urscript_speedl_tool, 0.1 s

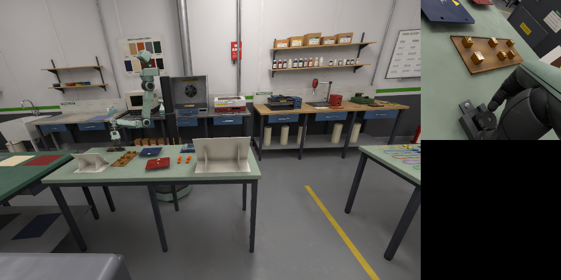R -962 685 1629, 0 100 0, 43 0 -90, 21, tips 19 28 149, 20 85 150, 8 52 89, -13 48 80. Base. Camera 730, -2 38 93, 100 6 0

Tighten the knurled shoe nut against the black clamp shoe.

speedl(in_tool([0.000, 0.000, 0.000, 0.00, 0.00, 0.00]), a=5)
rq_move(208)
set_thumb([0.000, 0.000, 0.000])
set_index([0.000, 0.000, 0.000])
set_middle([0.000, 0.000, 0.000])
set_ring([0.000, 0.000, 0.000])
set_base([0.000, 0.000, 0.00])
